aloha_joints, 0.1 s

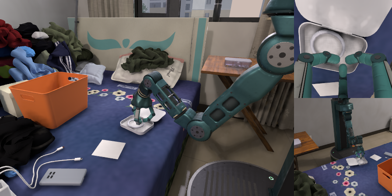R joints 10 25 106 -9 -93 -165, 534 -87 452, 1 4 -100, -89 45 1, 13, tips 0 -16 136, 12 7 136, -12 7 136. Torso joints 200. Camera 220 572 903, 36 -84 -40, -92 -40 1
[0.166, 0.429, 1.857, -0.160, -1.615, -2.883, 0.09, 0.000, -0.016, 0.136, 0.012, 0.007, 0.136, -0.012, 0.007, 0.136, 0.200]

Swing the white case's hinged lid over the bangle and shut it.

[0.285, 0.504, 1.895, -0.036, -1.755, -2.841, 0.23, 0.000, -0.029, 0.136, 0.025, 0.014, 0.136, -0.024, 0.014, 0.136, 0.200]
